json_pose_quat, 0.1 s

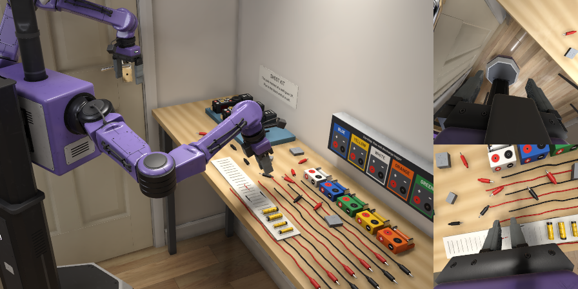R 392 -608 88, 33 -18 -93, -52 -86 -1, 22. L 440 20 226, 0 0 -100, 0 -100 0, 94. Base. Camera -684 -1182 823, 72 51 -48, 58 -81 1
{"right": {"position": [0.392, -0.608, 0.088], "rotation": [0.044, 0.945, -0.265, 0.185], "gripper": 0.022}, "left": {"position": [0.440, 0.020, 0.226], "rotation": [0.002, -1.000, -0.001, 0.000], "gripper": 0.094}, "base": [0.000, 0.000, 0.000]}

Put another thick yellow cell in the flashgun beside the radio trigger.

{"right": {"position": [0.335, -0.669, 0.058], "rotation": [0.013, 0.960, -0.274, 0.053]}}
